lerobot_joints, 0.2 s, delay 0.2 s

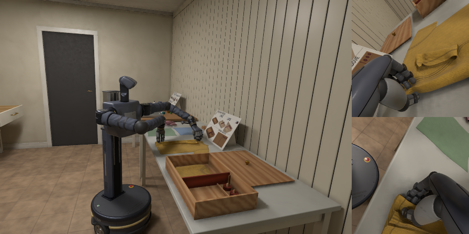R joints 85 -5 -93 100 96 -66 -29, 278 165 17, 14 -16 -98, -65 73 -21, 12, tips 15 32 125, 21 57 126, 4 61 125, -13 62 121, -27 60 109. L joints 86 92 -103 99 134 -29 -58, 500 438 20, 26 -17 -95, -80 52 -31, 14, tips 15 -29 124, 21 -61 125, 4 -56 125, -13 -59 122, -27 -60 110. Torso joints 571. Base. Camera 1319 -1176 605, -53 82 -21, 83 55 4
{"right_j1.pos": 84.7, "right_j2.pos": -5.4, "right_j3.pos": -93.0, "right_j4.pos": 100.2, "right_j5.pos": 95.8, "right_j6.pos": -66.5, "right_j7.pos": -28.6, "right_grip.pos": 12, "right_thumb_x.pos": 15.4, "right_thumb_y.pos": 32.1, "right_thumb_z.pos": 124.5, "right_index_x.pos": 20.7, "right_index_y.pos": 56.7, "right_index_z.pos": 125.7, "right_middle_x.pos": 4.3, "right_middle_y.pos": 60.6, "right_middle_z.pos": 125.2, "right_ring_x.pos": -12.9, "right_ring_y.pos": 62.0, "right_ring_z.pos": 121.3, "right_little_x.pos": -27.3, "right_little_y.pos": 59.7, "right_little_z.pos": 108.9, "left_j1.pos": 85.8, "left_j2.pos": 91.7, "left_j3.pos": -103.1, "left_j4.pos": 98.7, "left_j5.pos": 134.2, "left_j6.pos": -29.2, "left_j7.pos": -58.3, "left_grip.pos": 15, "left_thumb_x.pos": 14.9, "left_thumb_y.pos": -29.3, "left_thumb_z.pos": 123.9, "left_index_x.pos": 20.6, "left_index_y.pos": -60.9, "left_index_z.pos": 125.3, "left_middle_x.pos": 3.8, "left_middle_y.pos": -56.5, "left_middle_z.pos": 125.1, "left_ring_x.pos": -12.7, "left_ring_y.pos": -58.9, "left_ring_z.pos": 121.5, "left_little_x.pos": -27.4, "left_little_y.pos": -60.0, "left_little_z.pos": 109.5, "t1.pos": 570.8, "forward.pos": 0.0, "left.pos": 0.0, "turn_left.pos": 0.0}

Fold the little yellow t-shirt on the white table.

{"right_j1.pos": 82.8, "right_j2.pos": -5.3, "right_j3.pos": -91.2, "right_j4.pos": 100.2, "right_j5.pos": 93.9, "right_j6.pos": -69.6, "right_j7.pos": -28.3, "right_grip.pos": 0, "right_thumb_x.pos": 15.3, "right_thumb_y.pos": 40.0, "right_thumb_z.pos": 124.7, "right_index_x.pos": 20.8, "right_index_y.pos": 46.8, "right_index_z.pos": 124.6, "right_middle_x.pos": 4.3, "right_middle_y.pos": 52.7, "right_middle_z.pos": 125.3, "right_ring_x.pos": -12.9, "right_ring_y.pos": 55.1, "right_ring_z.pos": 121.3, "right_little_x.pos": -27.7, "right_little_y.pos": 53.3, "right_little_z.pos": 108.9, "left_j1.pos": 85.8, "left_j2.pos": 90.9, "left_j3.pos": -103.0, "left_j4.pos": 98.3, "left_j5.pos": 134.0, "left_j6.pos": -28.9, "left_j7.pos": -57.9, "left_grip.pos": 2, "left_thumb_x.pos": 15.0, "left_thumb_y.pos": -34.6, "left_thumb_z.pos": 123.9, "left_index_x.pos": 20.6, "left_index_y.pos": -52.7, "left_index_z.pos": 125.4, "left_middle_x.pos": 3.8, "left_middle_y.pos": -48.6, "left_middle_z.pos": 125.2, "left_ring_x.pos": -12.7, "left_ring_y.pos": -50.7, "left_ring_z.pos": 121.6, "left_little_x.pos": -27.8, "left_little_y.pos": -50.1, "left_little_z.pos": 109.6, "t1.pos": 571.2, "forward.pos": 0.0, "left.pos": 0.0, "turn_left.pos": 0.0}
